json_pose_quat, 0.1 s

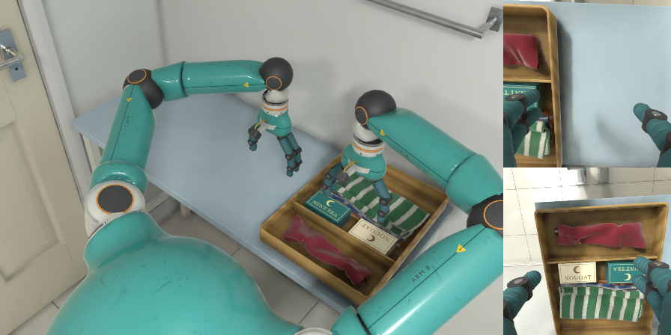R 479 -62 192, -1 0 -100, 1 100 0, 106, tips 0 -62 145, 12 61 147, -12 61 147. L 520 188 142, 0 0 -100, 2 100 0, 108, tips 0 63 145, 12 -62 147, -12 -62 147. Base. Camera -223 -366 966, 56 47 -68, 65 -76 1
{"right": {"position": [0.479, -0.062, 0.192], "rotation": [0.006, -0.003, -1.000, -0.002], "gripper": 0.106, "thumb": [0.000, -0.062, 0.145], "index": [0.012, 0.061, 0.147], "middle": [-0.012, 0.061, 0.147]}, "left": {"position": [0.520, 0.188, 0.142], "rotation": [0.002, 0.011, 1.000, -0.001], "gripper": 0.108, "thumb": [0.000, 0.063, 0.145], "index": [0.012, -0.062, 0.147], "middle": [-0.012, -0.062, 0.147]}, "base": [0.000, 0.000, 0.000]}

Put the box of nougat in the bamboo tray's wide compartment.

{"done": true}
